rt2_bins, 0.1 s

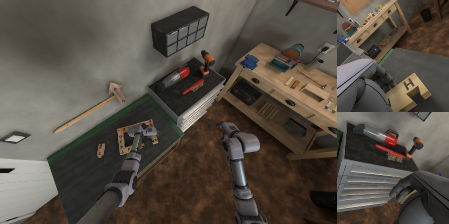R 429 -331 1150, 0 0 -100, 100 0 0, 66, tips 15 6 125, 24 87 126, 5 87 126, -11 40 66, -27 38 59. L 470 123 918, 0 0 -100, -29 96 0, 40, tips 15 -20 124, 23 -75 125, 5 -75 125, -12 -43 55, -28 -40 51. Base. Head 0 63. Camera 223 0 1846, 45 0 -89, 0 -100 0

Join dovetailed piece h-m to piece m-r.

0 128 128 128 128 128 128 79 128 128 128 128 128 128 128 128 128 128 128 128 128 128 128 128 128 125 128 128 128 190 128 128 128 128 128 128 128 128 128 128 128 128 128 128 128 128 128 128 128 128
